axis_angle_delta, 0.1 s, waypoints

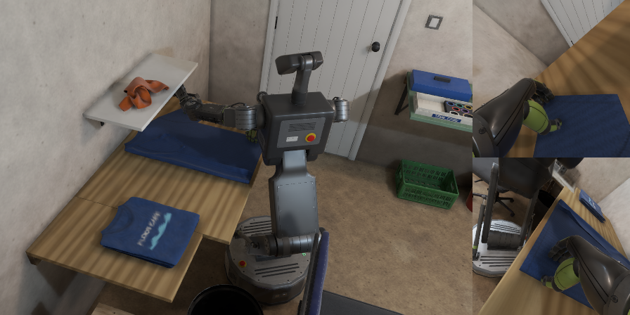R 329 56 19, -3 0 -100, -86 51 3, 41, tips 15 19 125, 21 75 126, 4 75 125, -13 75 122, -28 77 109. L 660 397 18, 4 4 -100, -88 48 -2, 44, tips 15 -17 124, 21 -76 125, 4 -77 126, -13 -77 121, -28 -79 109. Base. Camera -1285 633 1327, 73 -21 -65, -22 -97 7

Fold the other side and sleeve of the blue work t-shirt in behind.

right position: 0.0 0.0 -0.4; gripper: 4.1; thumb: 0.0 0.0 0.0; little: 0.0 0.0 0.0
left position: 0.0 0.0 -0.4; rotation: -0.78 -0.27 0.57 0.7; gripper: 4.4; thumb: 0.0 0.0 0.0; index: 0.0 0.0 0.0; middle: 0.0 0.0 0.0; ring: 0.0 0.0 0.0; little: 0.1 0.0 0.0
base: 0.0 0.0 0.0
